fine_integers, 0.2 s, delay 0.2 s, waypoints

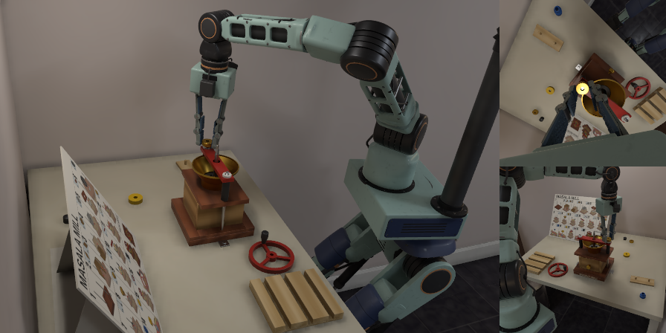R 507 -61 208, 1 0 -100, -92 39 -1, 27. Camera 648 1057 783, -19 -85 -50, -98 16 11
50720,-6087,20848,-17226,26141,-81,2727

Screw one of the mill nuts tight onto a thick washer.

50643,-6184,20826,-17307,26134,-80,4045
